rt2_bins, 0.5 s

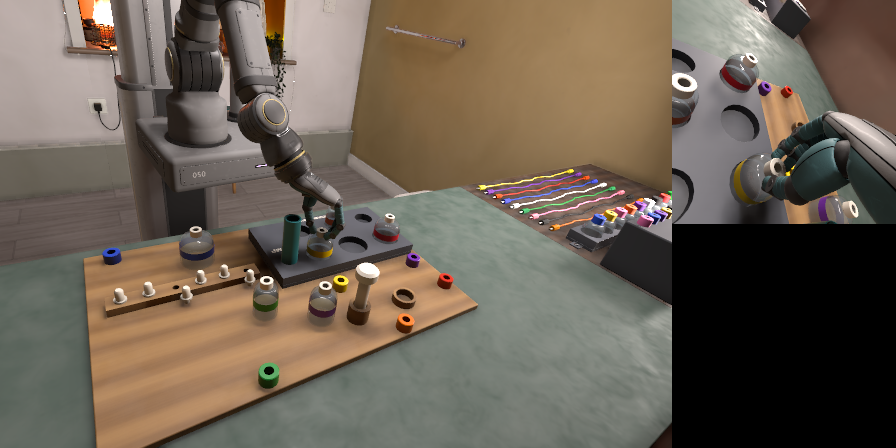R 476 70 821, 1 4 -100, 78 62 3, 16, tips 12 26 105, 18 55 106, 3 53 105. Base. Camera 919 -292 1177, -64 57 -51, 60 79 13

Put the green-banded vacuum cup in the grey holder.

0 133 119 162 128 128 124 164 129 124 128 128 131 127 128 131 128 128 128 128
